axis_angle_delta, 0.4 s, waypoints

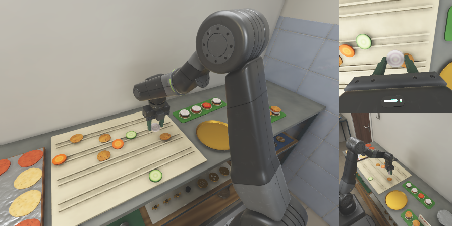R 585 66 77, 10 2 -100, 0 -100 -2, 50. Base. Camera 44 319 601, 69 -41 -60, -49 -87 3

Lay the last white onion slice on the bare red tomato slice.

position: 3.3 -14.2 0.0; rotation: -0.23 0.96 -0.13 2.1; gripper: 4.8
